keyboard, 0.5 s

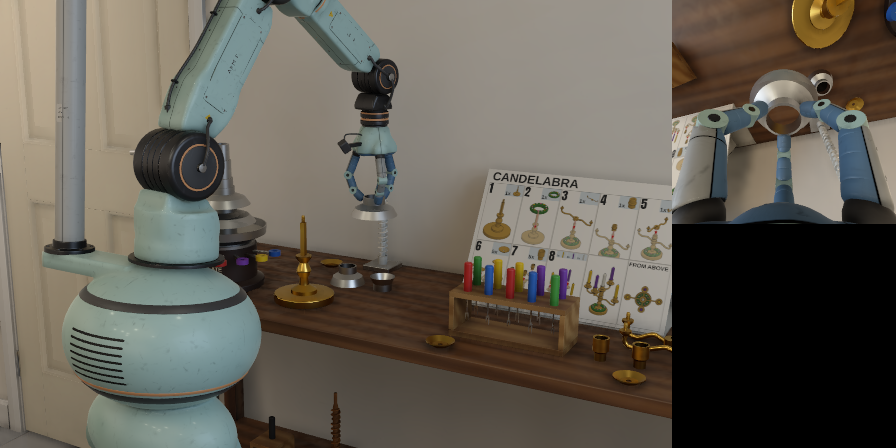R 79 404 1921, 0 100 0, -25 0 97, 41, tips 0 -29 146, 24 15 146, -25 14 146. Base. Camera 626, 0 24 97, 100 0 0

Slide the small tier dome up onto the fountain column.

> a86 r81 w28 x15 index 1 -1 0
